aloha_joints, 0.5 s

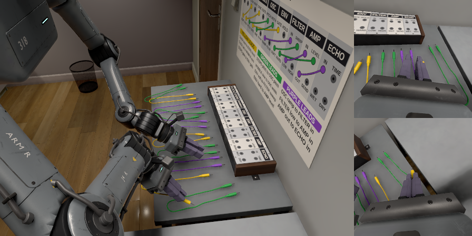R joints 42 35 -102 107 -13 -87 -48, 375 -149 88, 58 -27 -77, -42 -91 0, 5. L joints 17 24 -81 87 41 -34 -142, 459 31 71, 82 -22 -54, -25 -97 0, 16. Torso joints 669. Base. Camera 364 -581 729, 3 78 -63, 100 -8 -5
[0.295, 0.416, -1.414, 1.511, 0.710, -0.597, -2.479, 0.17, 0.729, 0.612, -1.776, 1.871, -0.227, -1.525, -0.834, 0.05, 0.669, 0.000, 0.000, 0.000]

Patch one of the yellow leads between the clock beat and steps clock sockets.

[0.245, 0.168, -1.453, 1.243, 0.931, -0.563, -2.523, 0.17, 0.730, 0.609, -1.779, 1.868, -0.227, -1.525, -0.832, 0.00, 0.669, 0.000, 0.000, 0.000]
